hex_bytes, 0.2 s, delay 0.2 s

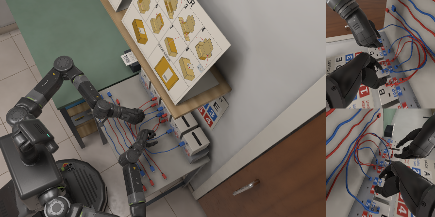R 76 1439 489, 80 56 21, -25 -1 97, 14, tips 15 26 125, 15 67 126, 6 43 73, -10 40 65, -22 40 57. L -1 1402 611, 57 56 60, -73 0 68, 15, tips 15 -26 124, 15 -68 126, 6 -44 71, -10 -41 63, -22 -39 57. Base. Camera 1544, 8 91 41, 100 -8 0

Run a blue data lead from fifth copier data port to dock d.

7F87497B197980D901DAF80080080080080080080080080080080080080080080080392A83468C7F3709D938008008008008008007FF80080D80080E80B800800800800800800
